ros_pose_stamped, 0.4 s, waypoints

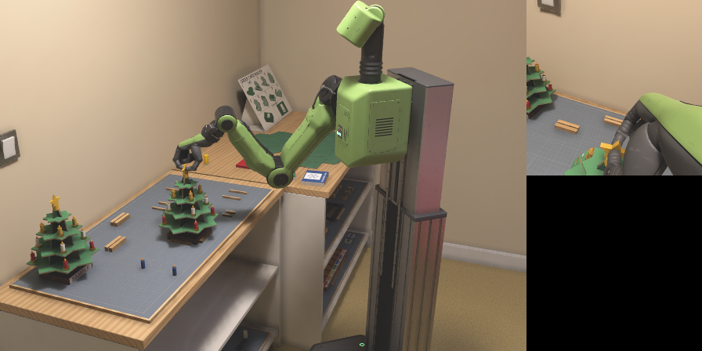R 567 -251 242, 28 21 -94, 72 -70 6, 0, tips 18 37 106, 19 54 108, 7 45 63, -11 43 56. Base. Camera 821 1500 949, -26 -89 -38, -96 29 -1
pose: {position: {x: 0.5672, y: -0.2511, z: 0.2424}, orientation: {x: -0.905, y: -0.388, z: -0.171, w: 0.042}}
gripper: {position: 0.0000}
thumb: {thumb_x: 0.0175, thumb_y: 0.0372, thumb_z: 0.1065}
index: {index_x: 0.0188, index_y: 0.0537, index_z: 0.1083}
middle: {middle_x: 0.0067, middle_y: 0.0452, middle_z: 0.0625}
ring: {ring_x: -0.0107, ring_y: 0.0428, ring_z: 0.0556}
base: {forward: 0.0000, left: 0.0000, turn_left: 0.000}

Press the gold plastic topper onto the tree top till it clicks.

pose: {position: {x: 0.5670, y: -0.2512, z: 0.2445}, orientation: {x: -0.905, y: -0.388, z: -0.171, w: 0.042}}
thumb: {thumb_x: 0.0215, thumb_y: 0.0622, thumb_z: 0.0868}
index: {index_x: 0.0252, index_y: 0.0301, index_z: 0.0885}
ring: {ring_x: -0.0108, ring_y: 0.0429, ring_z: 0.0555}
